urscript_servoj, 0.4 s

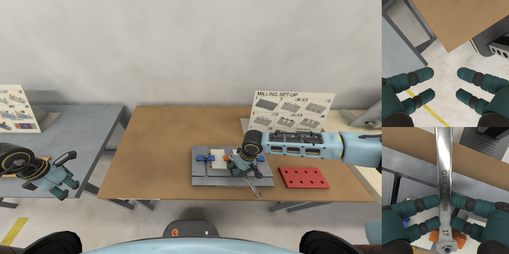R joints 87 56 -120 116 77 -67 -46, 359 -236 67, -10 -6 -99, -33 94 -2, 10, tips 19 -14 108, 19 13 108, -19 13 108, -19 -14 108. L joints 81 115 -99 129 -99 74 -110, 273 449 162, 0 1 -100, -58 -82 -1, 29, tips 19 23 109, 19 -23 109, -19 -23 109, -19 23 109. Torso joints 822. Base. Head 0 50. Camera 129 0 668, 65 0 -76, 0 -100 0
servoj([1.5201, 0.9792, -2.0984, 2.0218, 1.3434, -1.1760, -0.8082]) # right
rq_move(232) # right
set_thumb([0.019, -0.014, 0.108]) # right
set_index([0.019, 0.013, 0.108]) # right
set_middle([-0.019, 0.013, 0.108]) # right
set_ring([-0.019, -0.014, 0.108]) # right
servoj([1.4187, 2.0003, -1.7345, 2.2500, -1.7220, 1.2935, -1.9188]) # left
rq_move(189) # left
set_thumb([0.019, 0.023, 0.109]) # left
set_index([0.019, -0.023, 0.109]) # left
set_middle([-0.019, -0.023, 0.109]) # left
set_ring([-0.019, 0.023, 0.109]) # left
set_torso([0.822])
set_base([0.000, 0.000, 0.0000])
set_head([-0.0015, 0.8681])

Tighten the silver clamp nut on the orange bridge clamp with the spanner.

servoj([1.4603, 0.8874, -2.0263, 2.0054, 1.3821, -1.1434, -0.1026]) # right
rq_move(255) # right
set_thumb([0.019, -0.001, 0.099]) # right
set_index([0.019, -0.005, 0.090]) # right
set_middle([-0.019, -0.006, 0.090]) # right
set_ring([-0.019, 0.005, 0.091]) # right
servoj([1.4179, 1.9979, -1.7369, 2.2471, -1.7228, 1.2907, -1.9190]) # left
rq_move(188) # left
set_ring([-0.019, 0.024, 0.108]) # left
set_base([0.000, 0.000, -0.0001])
